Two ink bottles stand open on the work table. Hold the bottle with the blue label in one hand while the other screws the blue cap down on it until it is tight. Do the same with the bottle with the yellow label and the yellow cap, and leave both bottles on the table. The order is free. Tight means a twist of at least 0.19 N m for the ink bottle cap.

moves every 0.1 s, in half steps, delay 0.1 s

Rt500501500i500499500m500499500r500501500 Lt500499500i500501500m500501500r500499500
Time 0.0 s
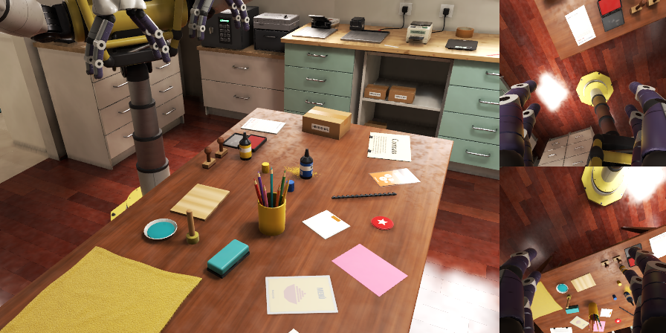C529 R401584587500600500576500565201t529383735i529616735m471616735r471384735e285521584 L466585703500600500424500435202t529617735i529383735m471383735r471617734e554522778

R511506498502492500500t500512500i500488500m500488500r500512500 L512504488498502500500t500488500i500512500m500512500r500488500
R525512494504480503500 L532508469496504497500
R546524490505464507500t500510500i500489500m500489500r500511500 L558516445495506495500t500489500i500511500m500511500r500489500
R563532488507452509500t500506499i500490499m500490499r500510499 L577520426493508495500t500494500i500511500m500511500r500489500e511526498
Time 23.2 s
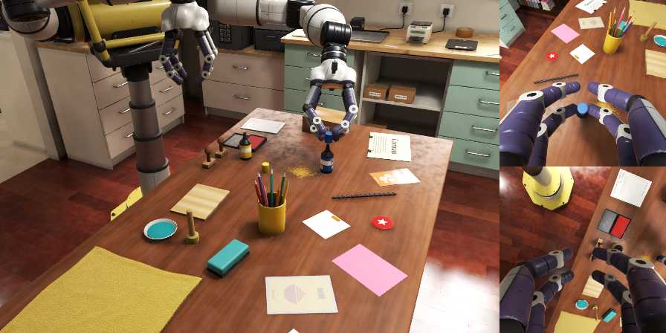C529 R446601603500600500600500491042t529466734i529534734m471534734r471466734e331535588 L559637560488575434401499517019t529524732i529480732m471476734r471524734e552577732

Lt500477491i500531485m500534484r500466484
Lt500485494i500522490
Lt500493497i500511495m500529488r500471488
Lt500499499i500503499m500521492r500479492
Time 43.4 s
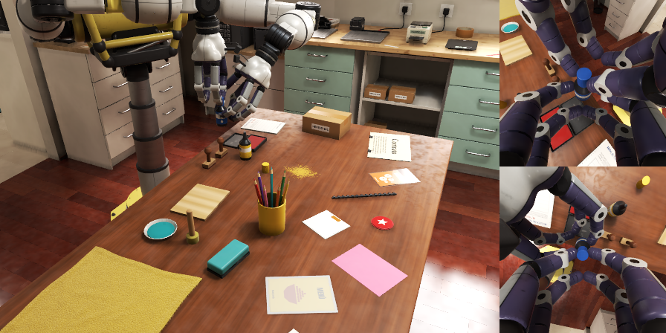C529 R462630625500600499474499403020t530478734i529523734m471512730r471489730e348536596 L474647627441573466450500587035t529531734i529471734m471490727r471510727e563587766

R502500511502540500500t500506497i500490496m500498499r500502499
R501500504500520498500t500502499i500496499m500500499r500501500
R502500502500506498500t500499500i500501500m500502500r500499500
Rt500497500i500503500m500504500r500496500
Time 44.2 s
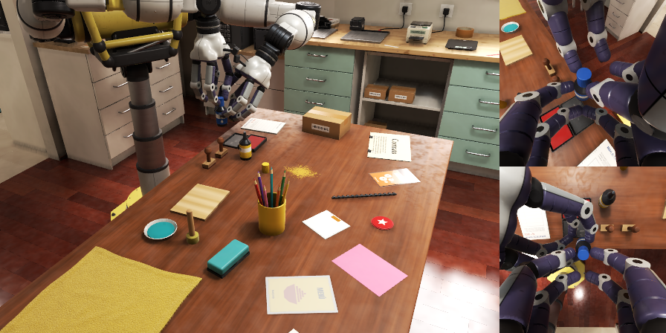C529 R462630627500600500456500410034t530471734i529530734m471522732r471478732e348535597 L474647626441573466450500587035t529531734i529471734m471490727r471510727e563587766

R500500500m500506502
Rr500497501
Rm500502501r500498501
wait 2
R499500496500480500500t500499500i500501500m500502500r500498500e500498500
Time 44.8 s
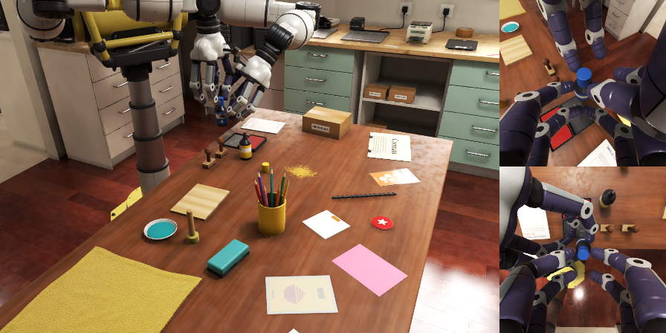C529 R462630627500600500456500410033t530470734i529529734m471529734r471471734e348535597 L474647626441573466450500587035t529531734i529471734m471490727r471510727e563587766

R495500491500458500500
R494500485500438500500
R497500481500424500500
R500502478500414502500
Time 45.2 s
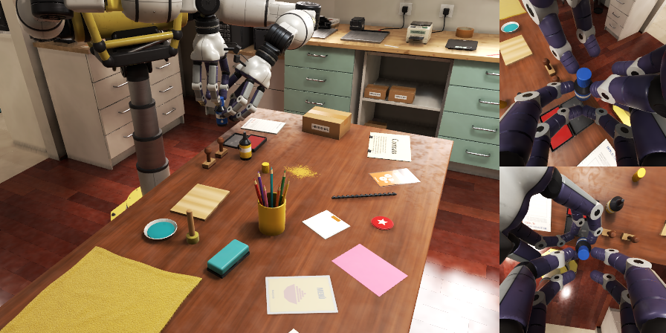C529 R461630625500600500489500401035t530470734i529530734m471530734r471469735e347538595 L474647626441573466450500587035t529531734i529471734m471490727r471510727e563587766

R504500478500414502500
R508500479500416500500e505518497
R510500479500412500500 Li499538484
R513500482498414500500
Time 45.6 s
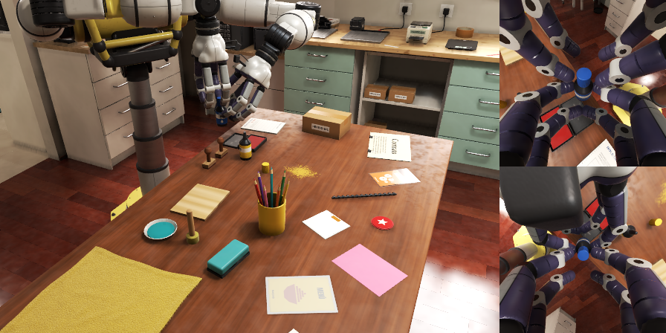C529 R462630621500600501544501410035t530469734i529530734m471530734r471469735e347542594 L474647626441573466450500587035t529531734i529471734m471490727r471510727e563587766

R515502484498416500500
R518502487498414500500
R520500491498418500500
R517502495498430500500
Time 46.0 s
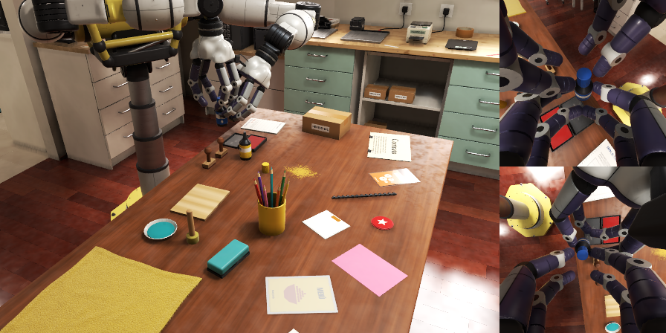C529 R465630617500600501589501454035t530469734i529530734m471530734r471469735e350547594 L474647626441573466450500587035t529531734i529471734m471490727r471510727e563587766

R514500498498450500500t500504500i500496500m500496500r500505500e509498508
R506500499498472500500e505496505 Li499538484
Rt500504500i500496500m500496500r500505500 Li499538484
R500500500t500504500i500496500m500496500r500505500 Li499538484
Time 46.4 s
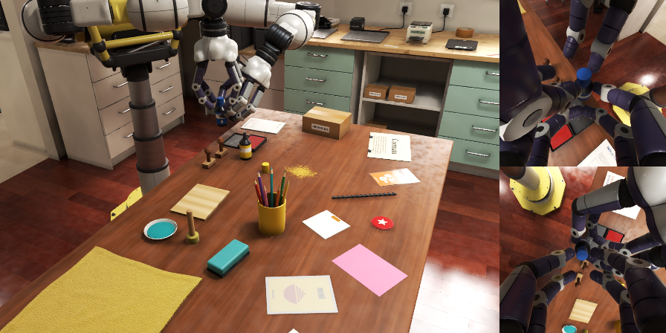C529 R468630616499600500600501492029t530472734i529528734m471528734r471473735e352548595 L474647627441573466450500587035t529531734i529471734m471490727r471510727e563587766

Rt500504500i500496500m500496500r500505500 Li499538484
Rt500504500i500496500m500496500 Li499538484
Rt500503499i500494498m500495498r500506498 Li499538484
Rt500511495i500483493m500484493r500517493 Li499538484
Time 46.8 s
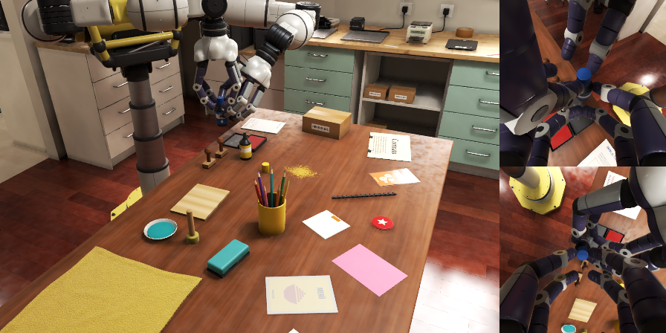C529 R468630616499600500600501491022t530476735i529524735m471523734r471478734e352548595 L475647626441573466450500587035t529531734i529471734m471490727r471510727e563587766

Rt500519492i500473488m500475489r500526488 Li498538484
Rt500517493i500475490m500480492r500520491 Li498538484
R500498500500502498500t500518493i500475490 Li498538484
R498498500500514498500t500517494i500476491r500512495 Li498538484
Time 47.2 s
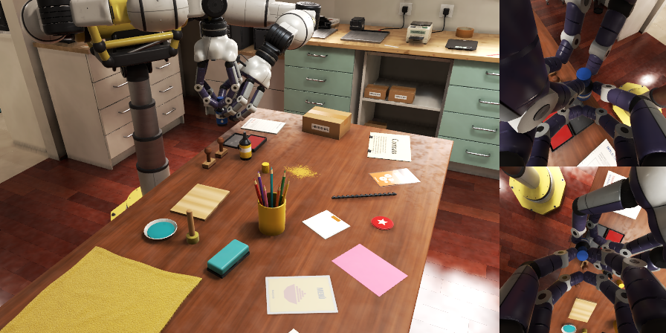C529 R468630616500600500600500491018t530478734i529522733m471511729r471491729e352548595 L475646626441573466450500587035t529531734i529471734m471490727r471510727e563587766

R494498501500530500500t500516494i500477491m500489496r500511496 Li498538484
R489500502500546500500i500478491 Li498538484
R487500506500556500500t500514494i500480492m500492497r500509496 Li498538484
R485500506500562500500t500513495i500482493m500494497r500507497 L498500500i498538484
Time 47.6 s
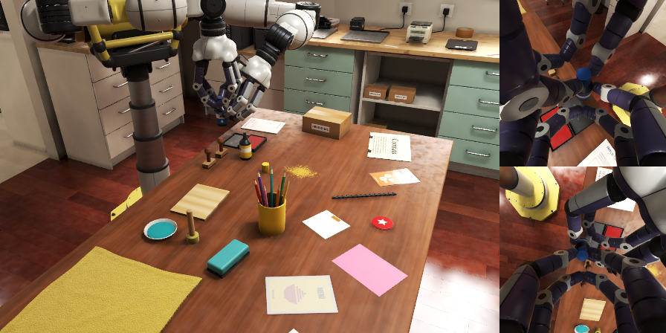C529 R467630617500600500596500472018t530478734i529522734m471511730r471491730e351547594 L475646626441573466450500587035t529531734i529471734m471490727r471510727e563587766

R485500508502564500500t500511496i500484494m500495498r500505498 Li498538484
R488500510502562500500i500485495m500496499r500504499e488482498 Li498538484
R488500510502564500500t500510496i500486495m500497499r500503499 Lt501472489i498538484
R490498512500562500500i500487495r500502499 Li498538484
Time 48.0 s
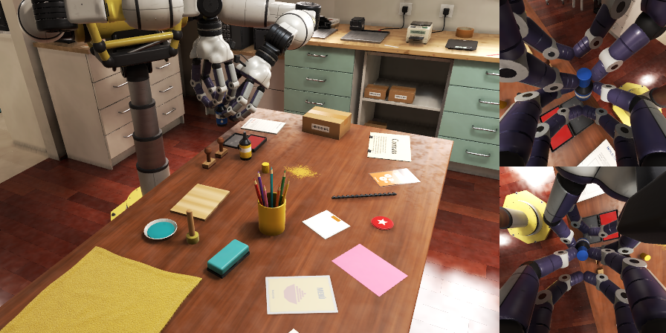C529 R464630618500600500570500428019t530477734i529522734m471512730r471490730e348543594 L474647626441573466450500587035t529531734i529471734m471490727r471510727e563587766

R491500515500564500500t500509497m500498499r500502499 Li498538484
R493500515502562500500i500488495m500499499r500501499 Li498538484
R495500515502564500500t500508497 Li498538484
R495500515502562500500i500488496m500499500 Li498538484
